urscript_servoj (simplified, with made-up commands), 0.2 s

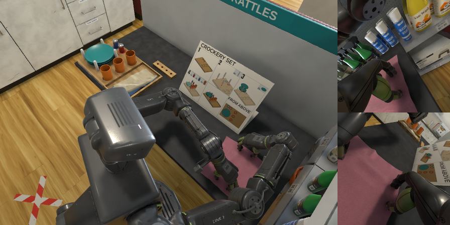R joints 75 9 -62 38 95 -91 -86, 572 -62 817, 1 -5 -100, -37 93 -5, 43, tips 15 18 125, 24 76 125, 7 77 125, -10 40 66, -22 39 60. L joints 69 13 -82 104 55 -59 24, 390 -135 817, 2 -7 -100, -38 92 -7, 45, tips 15 -15 125, 24 -75 126, 6 -75 125, -10 -40 66, -21 -39 60. Torso joints 325. Base. Camera 55 -279 1753, 25 51 -82, 90 -44 0
right: servoj([1.3109, 0.1575, -1.0891, 0.6662, 1.6642, -1.5905, -1.4926])
right: rq_move(140)
right: set_thumb([0.015, 0.018, 0.125])
right: set_index([0.024, 0.076, 0.125])
right: set_middle([0.007, 0.077, 0.125])
right: set_ring([-0.010, 0.040, 0.066])
right: set_little([-0.022, 0.039, 0.060])
left: servoj([1.2056, 0.2235, -1.4367, 1.8185, 0.9663, -1.0369, 0.4261])
left: rq_move(136)
left: set_thumb([0.015, -0.015, 0.125])
left: set_index([0.024, -0.075, 0.126])
left: set_middle([0.006, -0.075, 0.125])
left: set_ring([-0.010, -0.040, 0.066])
left: set_little([-0.021, -0.039, 0.060])
set_torso([0.325])
set_base([0.000, 0.000, 0.0000])

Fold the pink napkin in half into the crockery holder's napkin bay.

right: servoj([1.3145, 0.1565, -1.0904, 0.6435, 1.6589, -1.5954, -1.5091])
right: rq_move(144)
right: set_middle([0.006, 0.075, 0.125])
right: set_ring([-0.010, 0.040, 0.067])
right: set_little([-0.021, 0.039, 0.060])
left: servoj([1.2019, 0.2109, -1.4383, 1.8009, 0.9611, -1.0280, 0.4211])
left: rq_move(175)
left: set_thumb([0.015, -0.019, 0.125])
left: set_index([0.024, -0.076, 0.126])
left: set_ring([-0.011, -0.040, 0.066])
set_base([0.000, 0.000, -0.0002])
